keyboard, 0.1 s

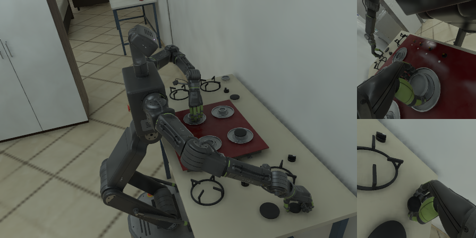R 347 969 751, 1 100 0, 95 -1 31, 41, tips 15 16 125, 21 73 126, 4 72 125, -13 68 122, -28 70 109. L -17 906 1363, 0 100 -1, 3 1 100, 67, tips 15 -7 125, 21 -89 125, 5 -89 126, -13 -83 122, -27 -85 109. Base. Camera 983, -6 56 83, 99 11 0

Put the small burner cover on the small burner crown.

R> r1 x16 index 0 -2 0 middle 0 -1 -1 ring 0 -2 0 little 0 -2 0 L> x15
